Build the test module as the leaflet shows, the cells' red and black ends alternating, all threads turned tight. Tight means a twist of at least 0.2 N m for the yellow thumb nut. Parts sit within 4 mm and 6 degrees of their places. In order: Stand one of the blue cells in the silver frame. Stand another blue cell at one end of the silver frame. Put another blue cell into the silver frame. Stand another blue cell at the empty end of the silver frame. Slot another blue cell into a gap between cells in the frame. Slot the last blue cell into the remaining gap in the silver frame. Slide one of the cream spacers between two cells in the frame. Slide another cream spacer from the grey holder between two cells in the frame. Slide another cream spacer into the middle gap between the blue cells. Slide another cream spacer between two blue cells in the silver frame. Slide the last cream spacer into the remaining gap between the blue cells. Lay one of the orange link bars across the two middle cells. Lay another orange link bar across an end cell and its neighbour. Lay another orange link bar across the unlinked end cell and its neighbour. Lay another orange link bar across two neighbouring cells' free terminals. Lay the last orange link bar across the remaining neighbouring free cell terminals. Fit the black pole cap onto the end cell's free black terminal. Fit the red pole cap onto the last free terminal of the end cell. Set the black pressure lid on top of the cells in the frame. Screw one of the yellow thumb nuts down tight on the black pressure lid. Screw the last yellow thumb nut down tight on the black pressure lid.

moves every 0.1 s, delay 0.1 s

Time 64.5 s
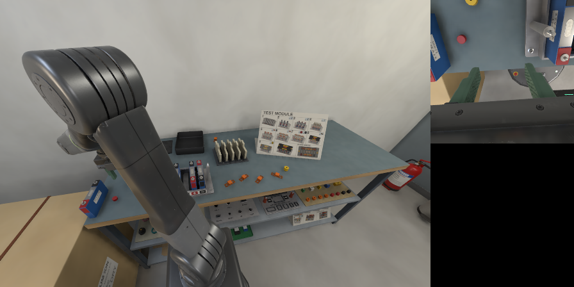C539 R399628358500600500598500522072e456518305 E489538

R496515558500498500500
R497516558
R497517557501499500500
R497517555501499500500
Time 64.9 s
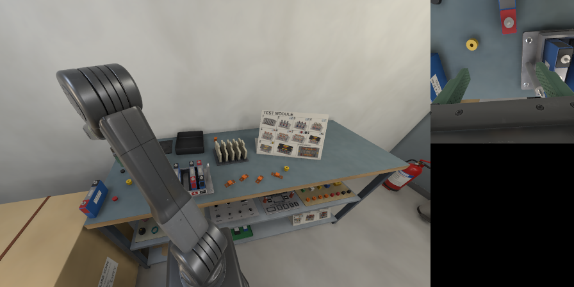C539 R397635383500600499597500524096e446527321 E489538

R498516551501498501500
R499513539
R499509526
R500503512
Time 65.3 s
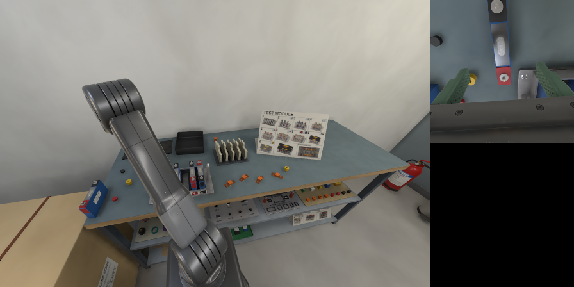C539 R396642400500600499597500526096e441536333 E489538

R501500503
hold
R501499499
hold
hold
